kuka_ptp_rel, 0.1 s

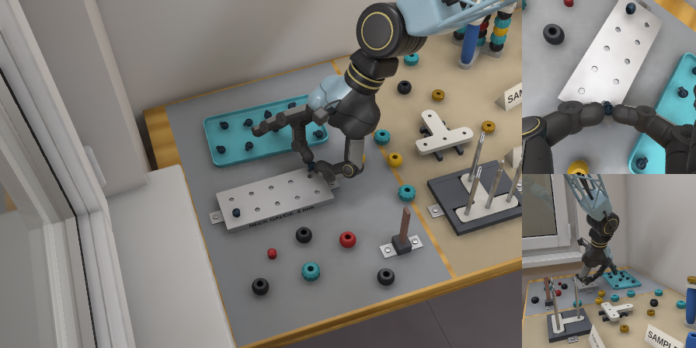R joints 21 55 50 106 -18 33 -7, 658 301 822, -11 49 -87, 83 52 19, 8, tips 0 -17 158, 30 107 170, 0 14 160, -30 107 170. Torso joints 448. Base. Camera -47 462 1715, 62 -6 -78, -19 -98 -8

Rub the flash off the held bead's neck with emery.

GRIP(0.0)
SET_index({index_x 0.0, index_y 2.2, index_z -1.1})
SET_ring({ring_x 0.0, ring_y -2.0, ring_z 0.8})
